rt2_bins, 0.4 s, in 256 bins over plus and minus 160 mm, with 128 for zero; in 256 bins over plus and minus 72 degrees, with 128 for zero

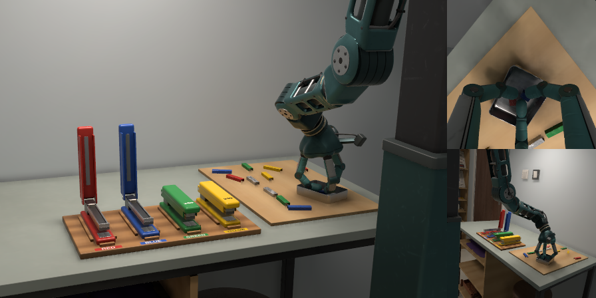R 402 -102 22, -8 -15 -98, -31 94 -12, 15, tips 0 -15 135, 14 8 137, -14 8 136. Base. Camera -759 659 473, 89 -38 -25, -39 -92 3

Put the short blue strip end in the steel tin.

0 128 130 149 128 128 129 187 128 115 130 139 134 129 117 134 129 128 128 128
